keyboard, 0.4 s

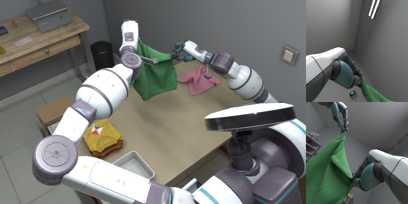R 65 850 1194, -71 54 46, -45 -84 28, 0, tips 20 45 154, 28 63 155, 6 60 153. L -125 646 1099, -9 45 89, 5 89 -44, 0, tips 20 -47 154, 32 -61 155, 6 -61 155. Base. Camera 1307, -4 70 71, 100 5 0

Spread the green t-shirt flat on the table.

R> z56 thumb -1 -36 4 index 0 32 1 middle 0 23 0
